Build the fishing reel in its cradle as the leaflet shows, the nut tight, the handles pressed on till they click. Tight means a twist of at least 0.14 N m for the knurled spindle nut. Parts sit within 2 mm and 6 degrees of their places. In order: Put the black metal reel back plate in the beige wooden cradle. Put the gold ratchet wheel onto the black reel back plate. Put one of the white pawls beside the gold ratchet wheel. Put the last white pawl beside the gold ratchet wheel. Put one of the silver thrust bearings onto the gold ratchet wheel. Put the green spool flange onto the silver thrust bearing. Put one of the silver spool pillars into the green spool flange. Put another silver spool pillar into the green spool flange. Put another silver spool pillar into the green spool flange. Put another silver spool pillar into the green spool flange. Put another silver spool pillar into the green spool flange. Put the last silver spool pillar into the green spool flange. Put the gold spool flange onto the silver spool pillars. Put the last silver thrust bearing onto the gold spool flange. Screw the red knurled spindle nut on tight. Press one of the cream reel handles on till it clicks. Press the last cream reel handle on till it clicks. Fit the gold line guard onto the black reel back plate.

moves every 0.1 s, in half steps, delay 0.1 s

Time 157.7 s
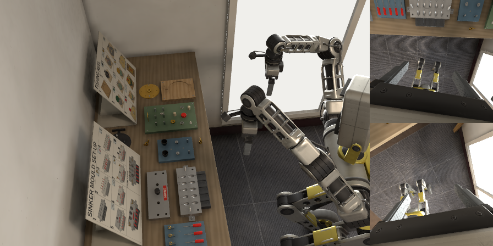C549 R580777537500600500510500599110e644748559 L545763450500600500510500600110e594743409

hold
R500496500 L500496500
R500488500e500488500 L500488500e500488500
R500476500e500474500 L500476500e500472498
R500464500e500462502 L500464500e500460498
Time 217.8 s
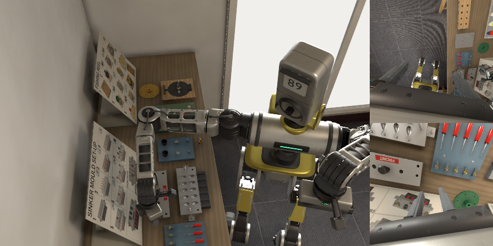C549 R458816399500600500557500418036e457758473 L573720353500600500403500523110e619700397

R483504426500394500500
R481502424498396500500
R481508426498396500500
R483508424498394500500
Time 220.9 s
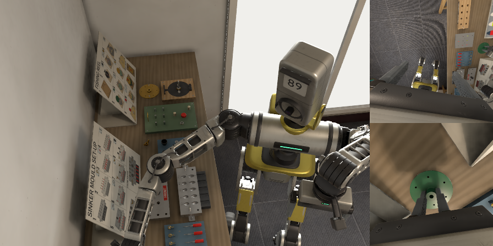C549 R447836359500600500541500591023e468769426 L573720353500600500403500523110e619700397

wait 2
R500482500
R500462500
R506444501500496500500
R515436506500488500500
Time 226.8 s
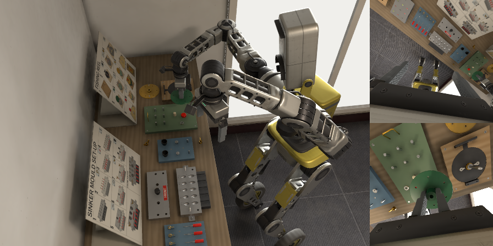C549 R484812562500600500503500600023e541755608 L511720431500600500450500587110e574700426

R489494607500486500500
R488502601500486500500
R491510590502486500500
R494520559502490500500
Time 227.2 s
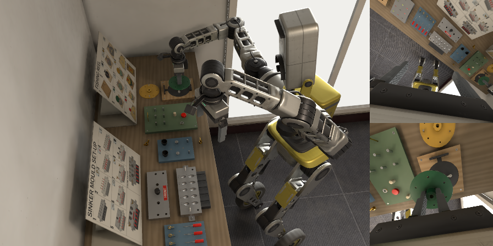C549 R482811585500600499492501600023e550754610 L511720431500600500450500587110e574700426

R496524529500494502500
R497516510
hold
hold
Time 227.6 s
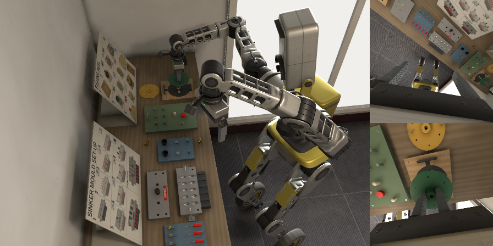C549 R481816594500600500487500599023e551754610 L511720431500600500450500587110e574700426

R500500498
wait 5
R500498498
hold
hold
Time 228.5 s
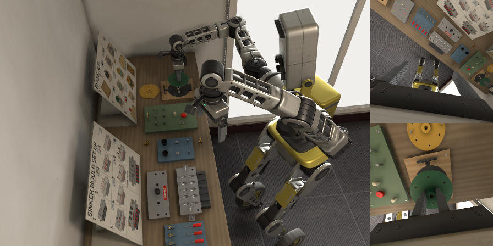C549 R481816594500600500487500599023e551754610 L511720431500600500450500587110e574700426

hold
R498504500500498498500
R496508503
R496512503
R498512500
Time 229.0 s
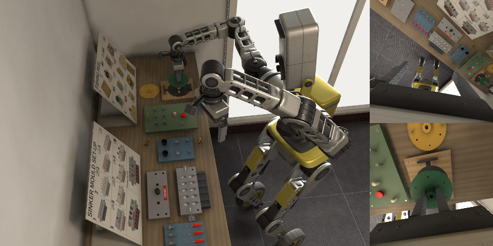C549 R480817594500600500486500599023e550754610 L511720431500600500450500587110e574700426

R500512500
R500512500
R500512500
R500510500
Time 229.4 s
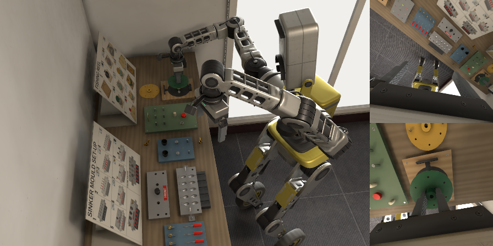C549 R480820594500600500486500599023e549754610 L511720431500600500450500587110e574700426

hold
hold
R502500500
R502492500e504508501
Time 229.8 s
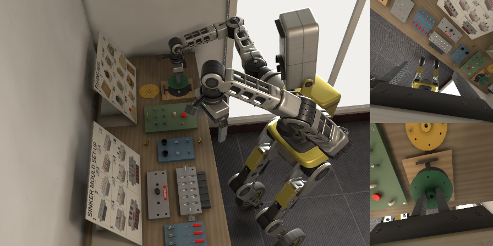C549 R480820594500600500486500599023e549754610 L511720431500600500450500587110e574700426

R500484500
R500480500
R504484497
R505488493
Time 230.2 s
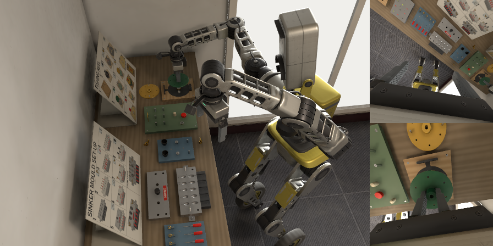C549 R480817594500600500486500599023e550754610 L511720431500600500450500587110e574700426

R503492495
R502496498
hold
hold
R500500500
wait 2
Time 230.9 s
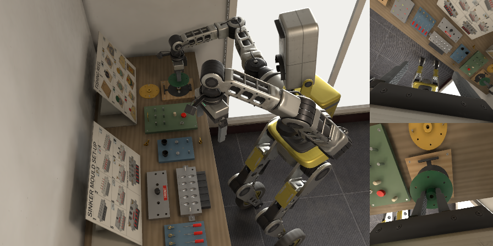C549 R481816593500600500486500599023e551754610 L511720431500600500450500587110e574700426

R497504505
R495510507
R497512505
R498512502
R500512500
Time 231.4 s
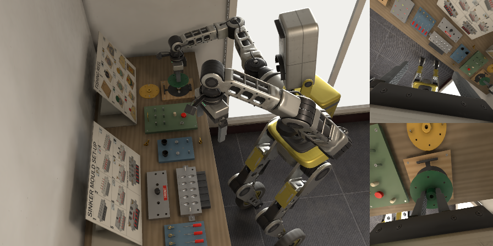C549 R480818594501600500486500599023e550754610 L511720431500600500450500587110e574700426

R500512500
R500512500
R500510500
hold
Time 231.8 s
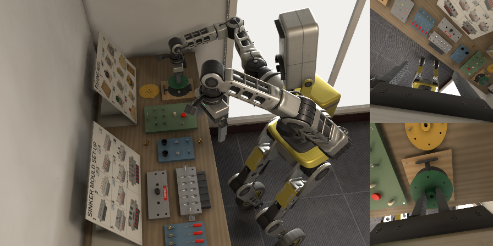C549 R480820594500600500486500599023e549754610 L511720431500600500450500587110e574700426

hold
R500500500
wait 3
R500512500
R500528500
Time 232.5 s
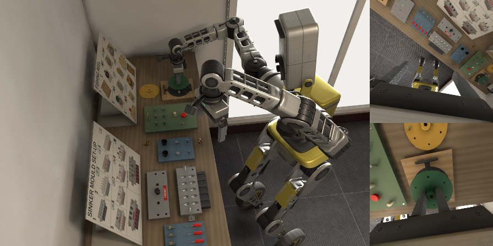C549 R480821594500600500486500599023e549754610 L511720431500600500450500587110e574700426

R500536500
R500534500
R500524500
R500514500
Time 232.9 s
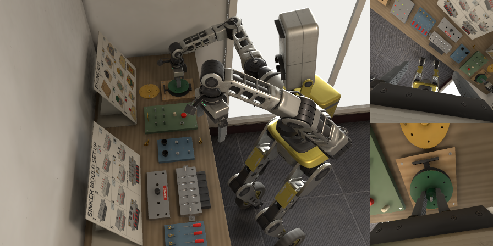C549 R480828594500600500486500599023e548754610 L511720431500600500450500587110e574700426

R500506500
hold
hold
R500502500
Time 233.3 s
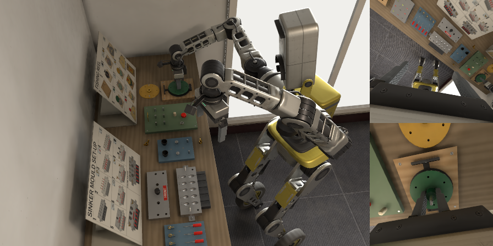C549 R480830594500600500486500599023e547754610 L511720431500600500450500587110e574700426

R500504500
hold
R500506500500500500510
R500506500500500500509
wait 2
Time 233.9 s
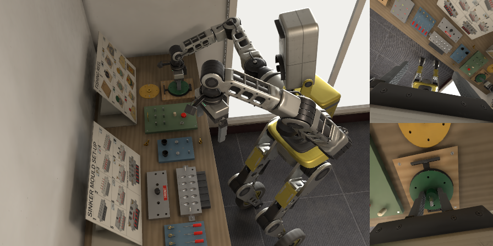C549 R480831594500600500486500599032e547754610 L511720431500600500450500587110e574700426

R500496500
R500482500
R500464500e510504503
R500444498e510506503
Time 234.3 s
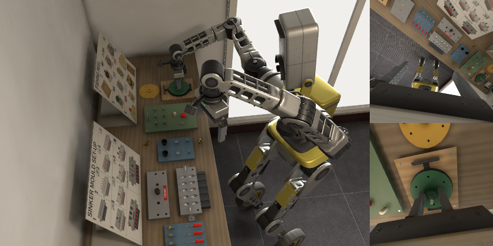C549 R480828594500600500486500599032e547754610 L511720431500600500450500587110e574700426

R497436492500502500500
R486448470500508500500
R474470443500512498500
R460490421500516498500
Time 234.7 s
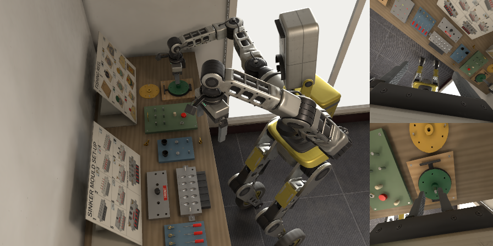C549 R478817590500600500490500600032e548754610 L511720431500600500450500587110e574700426

R455502409500520500486
R452512404500520500500
R454522405500520500500
R457534411500518502500
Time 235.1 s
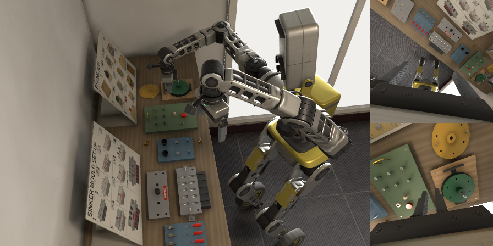C549 R468818570501600500504500600018e533756605 L511720431500600500450500587110e574700426

R463542422500518502500
R475542451500514500500
R489536477500508500500
R497520494
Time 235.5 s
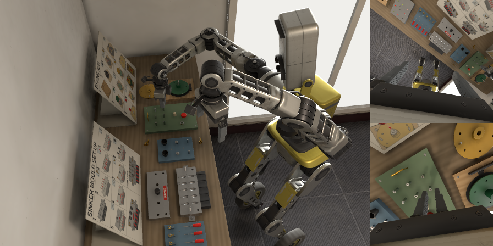C549 R461826556501600501516499599018e520759597 L511720431500600500450500587110e574700426

hold
hold
hold
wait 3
R500506500
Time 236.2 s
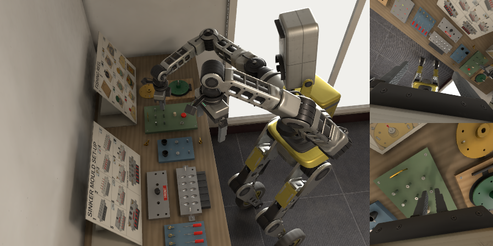C549 R461828556500600500516500599018e519759597 L511720431500600500450500587110e574700426

R500510500
R500514500
R500516500
R500516500
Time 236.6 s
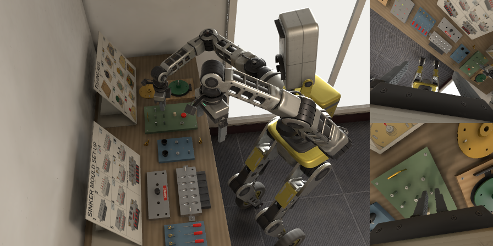C549 R461830556500600500516500599018e519760596 L511720431500600500450500587110e574700426

R500514500
R500508500
hold
hold
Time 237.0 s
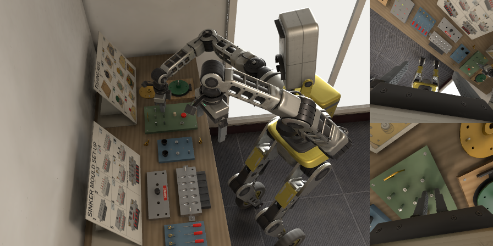C549 R461832556500600500516500599018e519760596 L511720431500600500450500587110e574700426

R500500500500500500482
hold
hold
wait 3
R500494500
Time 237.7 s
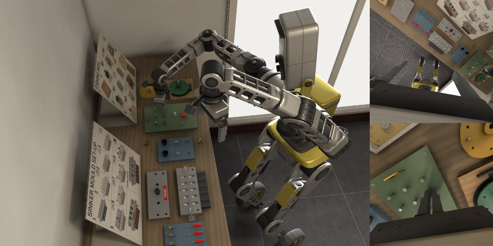C549 R461832556500600500516500599006e519760596 L511720431500600500450500587110e574700426

R500486502
R503474508500502500500
R505466520500506500500
R513464547500510500500
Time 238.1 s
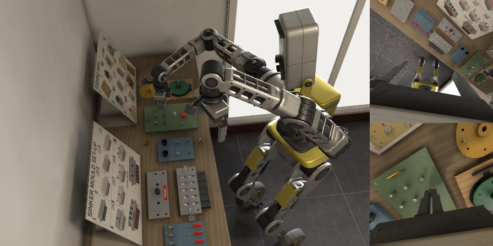C549 R462828557500600500517500598006e519759597 L511720431500600500450500587110e574700426

R521468576500512500500
R525474593500514500500
R526482599500516500500e559490534
R527492601500516500500e556496526
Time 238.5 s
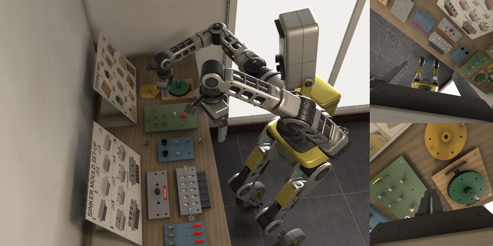C549 R466822574500600500527500596006e529756603 L511720431500600500450500587110e574700426

R527500601500516500500e549496521
R526510597500514500500e543496516
R523516588500514500500
R517524560500510500500
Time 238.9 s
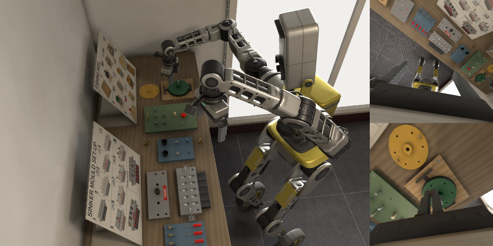C549 R472823595500600500538500593006e541755608 L511720431500600500450500587110e574700426

R508526531502506500500
R502516512
hold
hold
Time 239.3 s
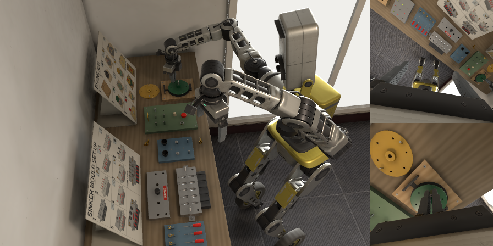C549 R473827601500600500541500591006e543755609 L511720431500600500450500587110e574700426

hold
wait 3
R504504501
R507506505
R505508503
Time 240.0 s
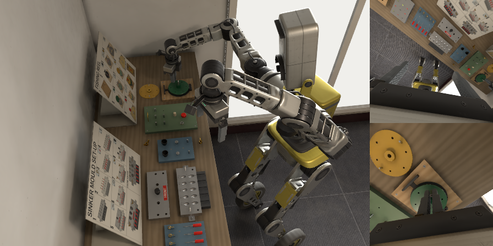C549 R474827602500600500541500591006e543755609 L511720431500600500450500587110e574700426

R502508502
R500506500
R500506500
hold
